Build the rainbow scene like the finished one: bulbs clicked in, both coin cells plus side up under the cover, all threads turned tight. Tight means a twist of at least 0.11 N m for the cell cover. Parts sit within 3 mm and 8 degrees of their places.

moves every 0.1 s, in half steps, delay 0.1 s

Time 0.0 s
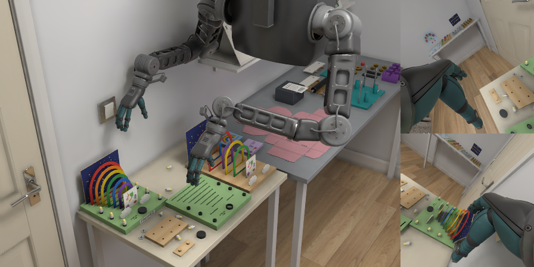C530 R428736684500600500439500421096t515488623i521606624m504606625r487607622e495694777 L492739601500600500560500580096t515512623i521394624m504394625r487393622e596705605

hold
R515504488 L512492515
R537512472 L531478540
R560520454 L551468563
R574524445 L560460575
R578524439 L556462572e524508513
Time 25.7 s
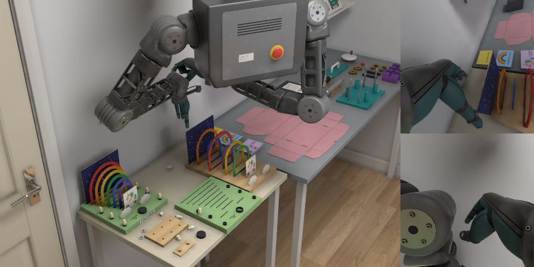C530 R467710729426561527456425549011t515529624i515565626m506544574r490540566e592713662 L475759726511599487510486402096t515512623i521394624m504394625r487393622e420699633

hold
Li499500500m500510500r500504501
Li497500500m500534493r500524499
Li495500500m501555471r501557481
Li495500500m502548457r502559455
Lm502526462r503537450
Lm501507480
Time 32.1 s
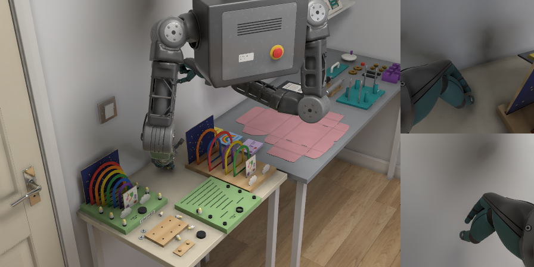C530 R467710729426561527456425549011t515529624i515565626m506544574r490540566e592713662 L456807714533587537575500434003t515468624i516444625m506456573r490460565e459710610

L508444493496510512500m500500497r500500497
L521434486491520521500m500500497e441472468
L540438473485532534500t501491498m500500497r500500497e439470474
L557450464482542545500e453476482
L571472457479548548500m500500497r500499497e476486491
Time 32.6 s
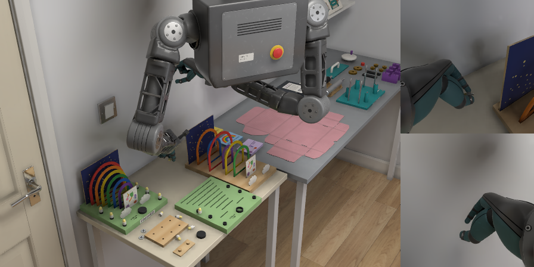C530 R467710729426561527456425549011t515529624i515565626m506544574r490540566e592713662 L461793710521594525562507422003t515467624i516443625m506456568r490460560e445703602

L574490457478550549500e493498499
L575500455478550552500m500500497r500499498e505504504
L576500454481550552500
L577500449486550553500m500499497r500499499
L578504448492548555500
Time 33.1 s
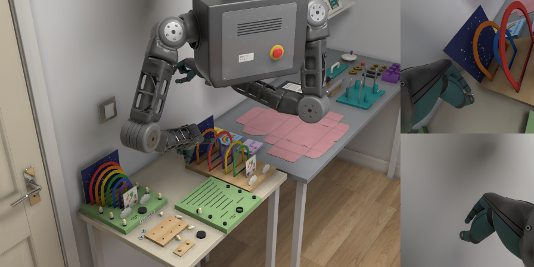C530 R467710729426561527456425549011t515529624i515565626m506544574r490540566e592713662 L476791699487599507522510403003t515467624i516443625m506456565r490459557e446703603

L578506445503546557500
L575506445510546557500
L572506443514548555500
L573506445514548555500e528510510
L570510446516546554500e530514517
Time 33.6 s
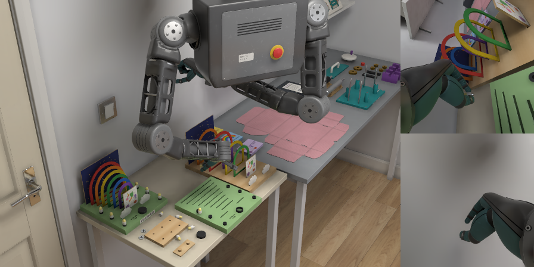C530 R467710729426561527456425549011t515529624i515565626m506544574r490540566e592713662 L495791685446581524475512404003t515467624i516443625m506455563r490458556e455705601

L565518452515544551500
L547536464513534541500
L528548479507524529500
L511536493504512514500
L503516497
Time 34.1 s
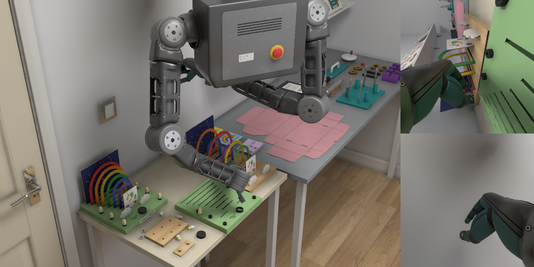C530 R467710729426561527456425549011t515529624i515565626m506544574r490540566e592713662 L508797676432551553441505420003t515467624i516443625m506455563r490458556e464709607

L498502499500500500500
hold
hold
L502506501
L503510503501500498500
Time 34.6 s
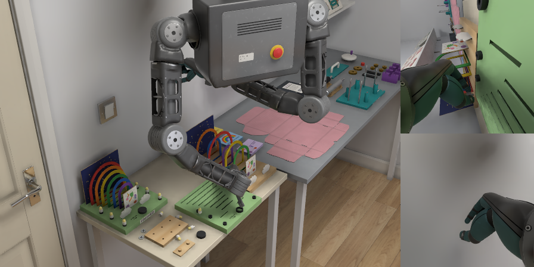C530 R467710729426561527456425549011t515529624i515565626m506544574r490540566e592713662 L509799675433550555439504421003t515467624i516443625m506455563r490458556e465710608

L503508503
L500504500
L500502500
L502502501
L502504501
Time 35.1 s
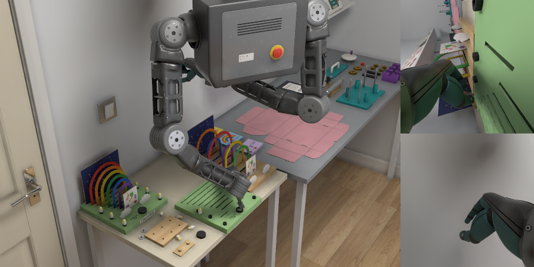C530 R467710729426561527456425549011t515529624i515565626m506544574r490540566e592713662 L509800676433550555439505421003t515467624i516443625m506455563r490458556e466710610

hold
L498502499
L500502500
L500504500
hold
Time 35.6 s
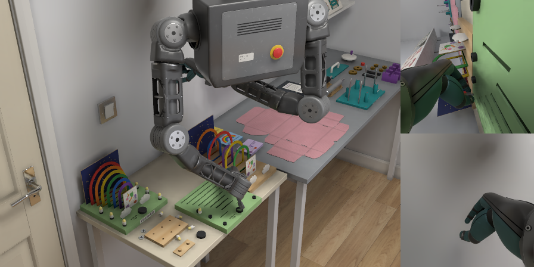C530 R467710729426561527456425549011t515529624i515565626m506544574r490540566e592713662 L509801676433550555439505421003t515467624i516443625m506455563r490458556e467711610

L500502500
hold
hold
Li501507498r500499499
Lt500496499i500503499
Lt500501500i500499500r500501500
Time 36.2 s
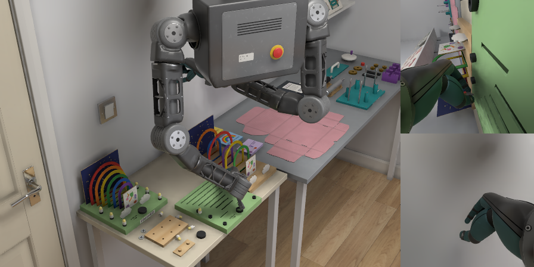C530 R467710729426561527456425549011t515529624i515565626m506544574r490540566e592713662 L509801676433550555439505421003t515467624i516443626m506455563r490457556e467711610

Lt500503500i500498500r500501501
Lt500505500i499496500
Li499496500
Lt500501500i499495500m500500502r500501502
Lm500503504r500501505
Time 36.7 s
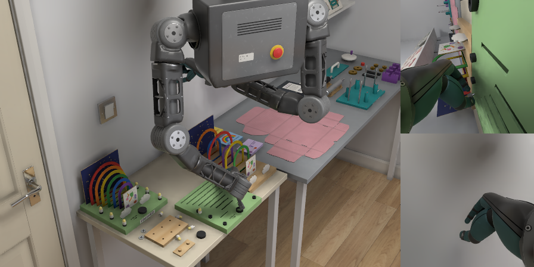C530 R467710729426561527456425549011t515529624i515565626m506544574r490540566e592713662 L509801676433550555439505421010t515472625i515439626m506455563r490458557e467711610

Lm500500505r500501505
L498482499m500502505r500501506
L497458497498500499500m500500507r500501505
L491434492493504497500
L480416489487508497500m500499504
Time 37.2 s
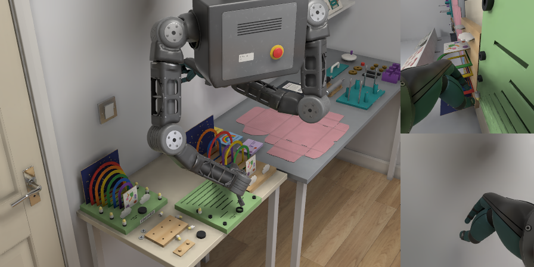C530 R467710729426561527456425549011t515529624i515565626m506544574r490540566e592713662 L509796675433551555439505421010t515471624i515435626m507457571r490460565e465710608

L474404484483512496500
L473398483481514495500
L464400481478518492500
L453410475469524490500
L440436469460532489500
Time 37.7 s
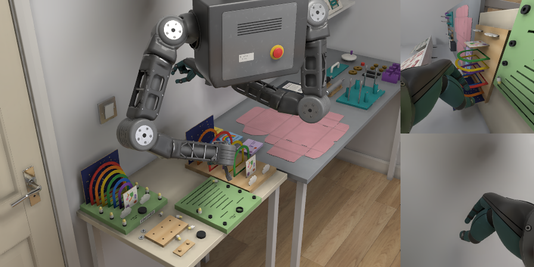C530 R467710729426561527456425549011t515529624i515565626m506544574r490540566e592713662 L501772671443564552429494430010t515471624i515436626m507457574r490460566e444697594

L432464466453536485500
L431484465450538485500e367420549
L434492467452536487500e378424571
L438496468453534488500
L443500469458528489500
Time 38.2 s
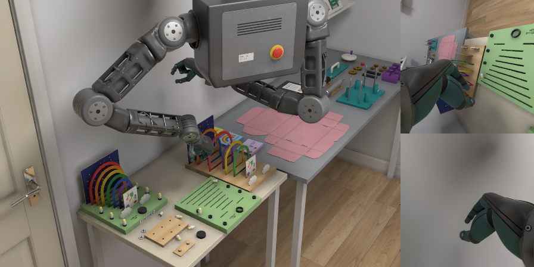C530 R467710729426561528456425549011t515529624i515565626m506544574r490540566e592713662 L486766662466587535410481461010t515471624i515436626m507457574r490460566e412676600

L449500471460526489500
L452500474463524488500
L454500478465524489500
L455504476465524489500
L456506475465524489500
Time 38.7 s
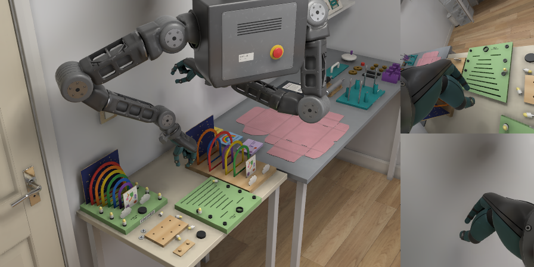C530 R467710729426561528456425549011t515529624i515565626m506544574r490540566e592713662 L473766654480597511402481489010t515471624i515436626m507457574r490460566e397661613

L453518475465526489500
L453546475462526490500
L459574477463524488500
L468592482470520489500
L474600484478516492500
